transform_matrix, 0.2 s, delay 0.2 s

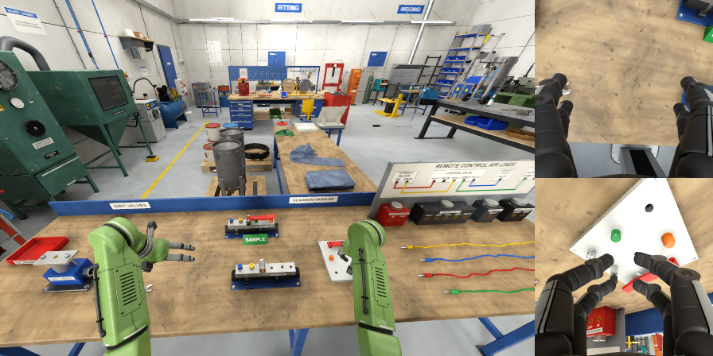R 524 -363 95, 32 -24 -92, 62 79 1, 22, tips 18 -19 146, 18 20 147, -18 19 146, -18 -19 147. L 516 313 158, 38 -9 -92, 11 -98 14, 126, tips 18 74 147, 18 -74 147, -18 -74 147, -18 74 147. Base. Camera 122 -5 733, 84 -5 -54, -6 -100 0
right matrix: -0.718 0.619 0.317 0.524 0.570 0.785 -0.243 -0.363 -0.399 0.007 -0.917 0.095; gripper: 0.022; thumb: 0.018 -0.019 0.146; index: 0.018 0.020 0.147; middle: -0.018 0.019 0.146; ring: -0.018 -0.019 0.147
left matrix: 0.918 0.112 0.380 0.516 0.158 -0.983 -0.092 0.313 0.364 0.145 -0.920 0.158; gripper: 0.126; thumb: 0.018 0.074 0.147; index: 0.018 -0.074 0.147; middle: -0.018 -0.074 0.147; ring: -0.018 0.074 0.147
base: 0.000 0.000 0.000

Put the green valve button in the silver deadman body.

right matrix: -0.692 0.646 0.322 0.524 0.587 0.763 -0.270 -0.377 -0.421 0.002 -0.907 0.065; middle: -0.018 0.018 0.146; ring: -0.018 -0.018 0.146
left matrix: 0.918 0.112 0.380 0.516 0.158 -0.983 -0.092 0.313 0.363 0.145 -0.920 0.158
